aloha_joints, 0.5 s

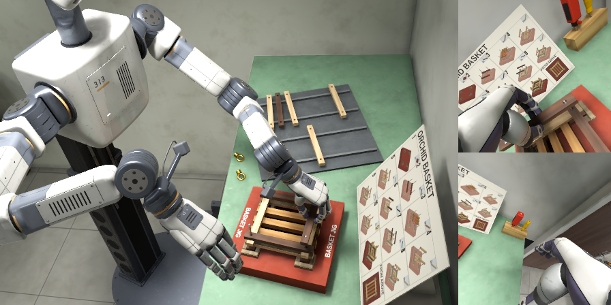R joints 106 61 -93 102 -105 71 -136, 599 -302 428, 0 0 -100, 100 0 0, 96, tips 15 -12 123, 21 106 124, 4 106 125, -13 107 122, -28 104 102. L joints 47 10 -51 77 11 -80 55, 658 47 155, 0 -1 -100, -99 -16 1, 14, tips 15 -32 124, 24 -61 125, 7 -61 126, -10 -43 56, -22 -42 51. Torso joints 840. Base. Camera 968 -679 1198, -43 57 -70, 86 49 -12
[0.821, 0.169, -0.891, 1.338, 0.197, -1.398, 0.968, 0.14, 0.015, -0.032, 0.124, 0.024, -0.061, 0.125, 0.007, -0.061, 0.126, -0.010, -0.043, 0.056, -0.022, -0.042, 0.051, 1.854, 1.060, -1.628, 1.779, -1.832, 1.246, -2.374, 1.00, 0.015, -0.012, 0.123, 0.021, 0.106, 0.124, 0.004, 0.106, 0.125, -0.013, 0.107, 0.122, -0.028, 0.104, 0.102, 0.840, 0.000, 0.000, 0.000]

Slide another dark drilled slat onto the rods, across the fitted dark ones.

[0.787, 0.158, -0.903, 1.280, 0.168, -1.323, 0.980, 0.00, 0.015, -0.037, 0.123, 0.024, -0.058, 0.124, 0.007, -0.058, 0.125, -0.010, -0.044, 0.056, -0.021, -0.041, 0.051, 1.853, 1.060, -1.628, 1.779, -1.832, 1.246, -2.374, 1.00, 0.015, -0.012, 0.123, 0.021, 0.106, 0.124, 0.004, 0.106, 0.125, -0.013, 0.107, 0.122, -0.028, 0.104, 0.102, 0.840, 0.000, 0.000, 0.000]
